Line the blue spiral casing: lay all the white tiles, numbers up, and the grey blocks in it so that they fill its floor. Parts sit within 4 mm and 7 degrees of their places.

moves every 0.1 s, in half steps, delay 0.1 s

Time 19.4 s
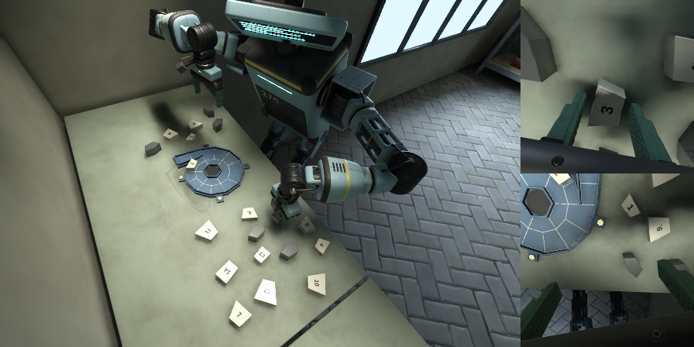C552 R462638446500600500426500567110e415600505 L533690352500600500543500410048e609625356

L500500500500500500460
L500498500500500500460
L500498500500500500460
L500500500500500500469
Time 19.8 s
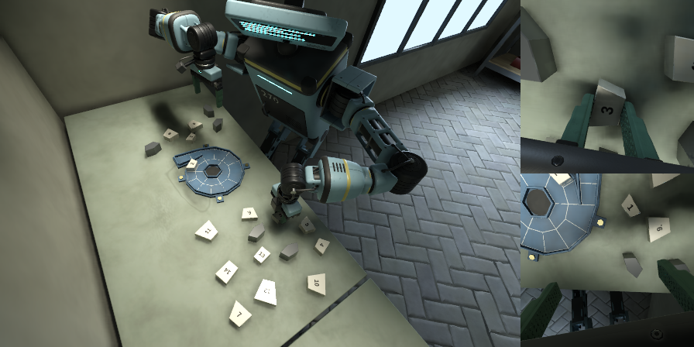C552 R462638446500600500426500567110e415600505 L533690352500600500543500410031e609625356

hold
hold
L500490500
L500478500
L500458500
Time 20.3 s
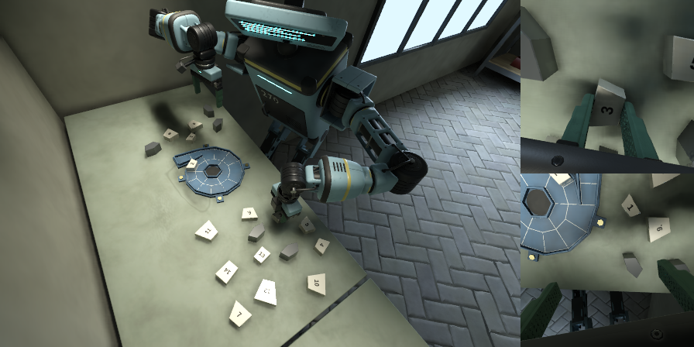C552 R462638446500600500426500567110e415600505 L533688352500600500543500410031e609625356

L498440503
L486438510500494500500
L469450517500486500500e468474493
L442470528500472500500
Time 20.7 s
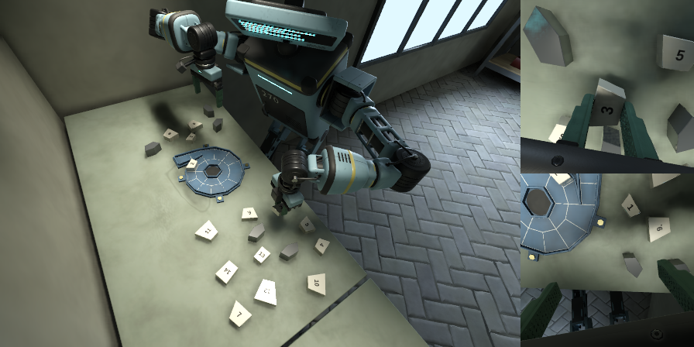C552 R462638446500600500426500567110e415600505 L530677354499600500546500411031e609621355

L419488541501460498500
L400498551501452498500
L391498554500448500500e386490497
L390498555502448501500e385490506
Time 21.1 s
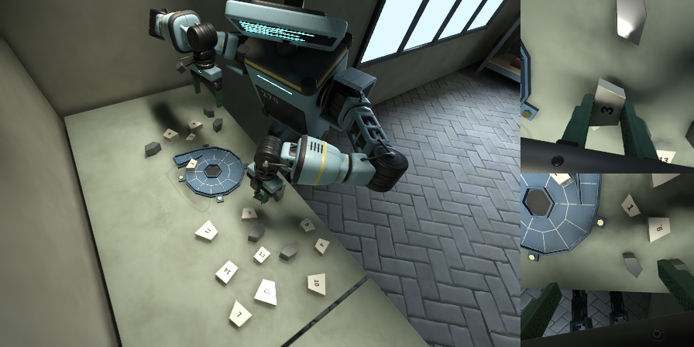C552 R462638446500600500426500567110e415600505 L508674364501600500575499434031e584618353

L391498557502448501500e386496514
L391500557500446500500e384494525
L390498555500446500500
L391500557502448501500
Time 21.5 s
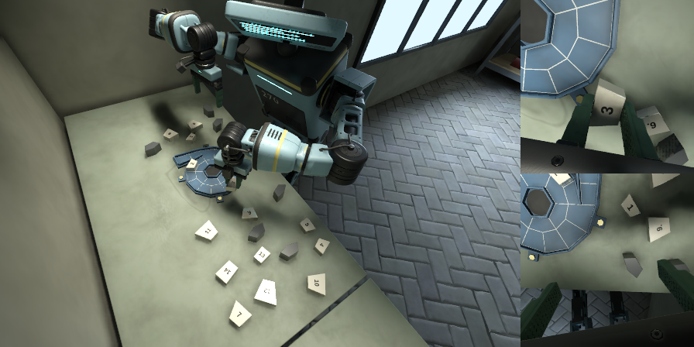C552 R462638446500600500426500567110e415599505 L484674376501600500595499469031e558616358

L391502557502448501500
L390504555499446502500
L394510553499448502500e399502569
L408518546500456500500e417506569
